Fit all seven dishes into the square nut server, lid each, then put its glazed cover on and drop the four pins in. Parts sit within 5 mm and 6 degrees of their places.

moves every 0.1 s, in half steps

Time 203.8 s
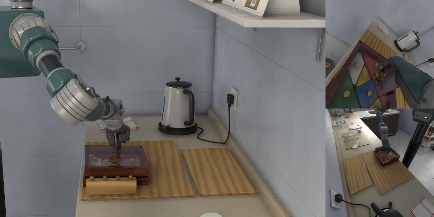C516 R461663683508600504506495600010t514534623i525559625m506559625r490543556l478542551e442590581

Rt504524490i497490496
hold
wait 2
R495510498
R495504498
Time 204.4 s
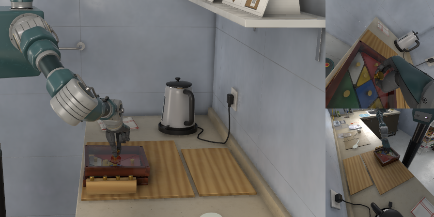C516 R461664683508600505506495600010t514534623i524559624m505560625r490543556l478542551e442590581

R496504495501506497500
R498500494502510495500t503523491
R496496495503508497500
hold
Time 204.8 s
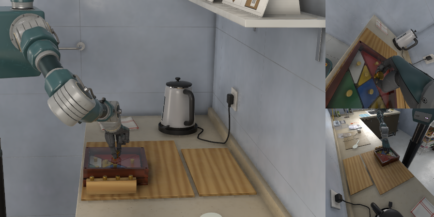C516 R461664681510599505510494599010t515535623i524560625m506560625r490543556l478542551e440590580

hold
hold
hold
R498492501502502499500
R499490503503502501500
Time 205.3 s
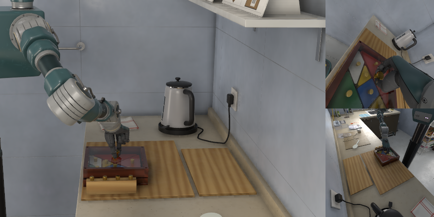C516 R461664681510599506511493599010t515535623i524560625m506560625r490543556l478542551e440590579

R499494503
R497500503t502522492i497488496m500488494
R493504505
R492502506499500498500
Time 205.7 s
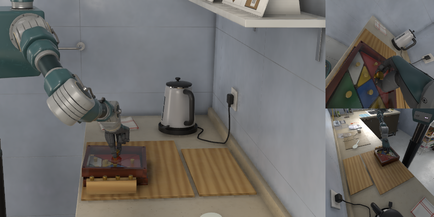C516 R461664682510599507511492599010t515535623i524561625m506560625r490543556l478542551e440590579

R492506506e501502502
R493508505498500496500e501502502
R494510502t501521492i498487495
R496506502498500496500
